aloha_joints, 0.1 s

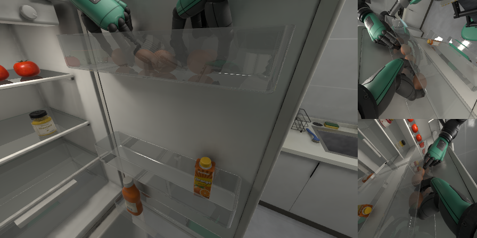R joints 117 39 -62 112 89 -88 15, 374 -40 1506, 43 -14 -89, 55 83 13, 49, tips 15 14 124, 24 77 125, 6 78 125, -10 40 61, -21 40 55. L joints 122 42 -81 76 127 -91 -82, 477 142 1507, 55 -7 -83, 42 88 20, 49, tips 15 -15 124, 23 -80 126, 6 -77 126, -10 -40 61, -21 -39 55. Torso joints 447. Base. Head 0 28. Camera 92 0 1535, 88 0 -47, 0 -100 0
[2.134, 0.733, -1.408, 1.320, 2.216, -1.584, -1.426, 0.51, 0.015, -0.015, 0.124, 0.023, -0.080, 0.126, 0.006, -0.077, 0.126, -0.010, -0.040, 0.061, -0.021, -0.039, 0.055, 2.042, 0.677, -1.083, 1.956, 1.552, -1.544, 0.265, 0.51, 0.015, 0.014, 0.124, 0.024, 0.077, 0.125, 0.006, 0.078, 0.125, -0.010, 0.040, 0.061, -0.021, 0.040, 0.055, 0.447, 0.000, 0.000, 0.000, -0.001, 0.488]

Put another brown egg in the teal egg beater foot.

[2.150, 0.708, -1.398, 1.275, 2.218, -1.613, -1.428, 0.35, 0.016, -0.026, 0.123, 0.023, -0.076, 0.125, 0.006, -0.070, 0.124, -0.010, -0.040, 0.059, -0.020, -0.040, 0.054, 2.063, 0.656, -1.073, 1.914, 1.565, -1.563, 0.248, 0.36, 0.016, 0.025, 0.123, 0.023, 0.071, 0.125, 0.006, 0.072, 0.124, -0.010, 0.040, 0.059, -0.021, 0.040, 0.053, 0.447, 0.000, 0.000, 0.000, -0.001, 0.488]
